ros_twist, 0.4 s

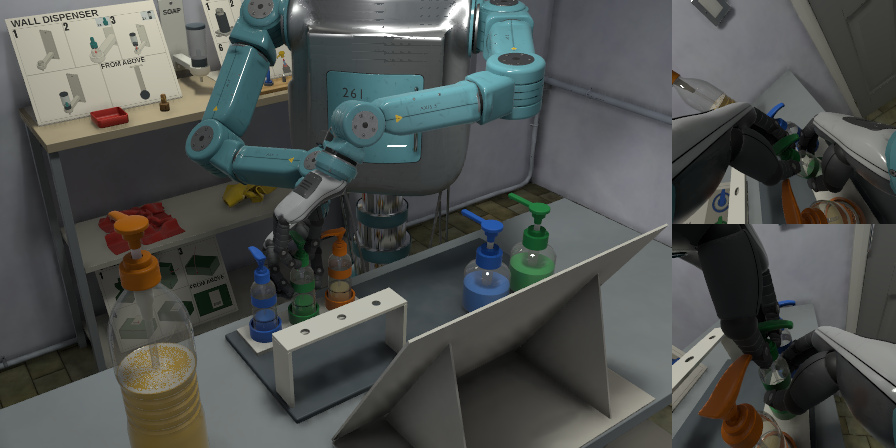R 598 -41 79, 65 45 -62, 54 -84 -4, 31, tips 15 22 124, 24 68 125, 6 69 126. L 601 -39 137, 0 0 -100, -77 64 0, 14, tips 15 -31 124, 23 -60 125, 6 -60 125. Base. Camera 1510 220 707, -86 -19 -48, -21 98 -2

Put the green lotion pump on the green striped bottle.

right_twist: {linear: {x: 0.000, y: 0.000, z: 0.000}, angular: {x: 0.00, y: 0.00, z: 0.00}}
right_gripper: {position: 0.036}
right_thumb: {thumb_x: -0.001, thumb_y: -0.049, thumb_z: 0.012}
right_index: {index_x: 0.002, index_y: 0.027, index_z: 0.005}
right_middle: {middle_x: 0.001, middle_y: 0.030, middle_z: 0.009}
left_twist: {linear: {x: 0.000, y: 0.001, z: 0.005}, angular: {x: 0.01, y: 0.00, z: 0.22}}
left_gripper: {position: 0.001}
left_thumb: {thumb_x: 0.000, thumb_y: 0.000, thumb_z: 0.000}
left_index: {index_x: 0.000, index_y: 0.000, index_z: 0.000}
left_middle: {middle_x: 0.000, middle_y: 0.000, middle_z: 0.000}
cmd_vel: {linear: {x: 0.000, y: 0.000}, angular: {z: 0.000}}
